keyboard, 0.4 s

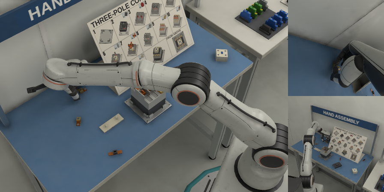R -259 1108 891, 20 98 3, -17 0 99, 0, tips 25 50 154, 26 80 156, 9 61 102, -14 57 90, -30 56 82. Base. Camera 1115, 0 79 62, 100 0 0

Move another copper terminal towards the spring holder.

> r6 thumb -1 1 -1 middle 0 1 -5 ring 0 1 -5 little -1 2 -4
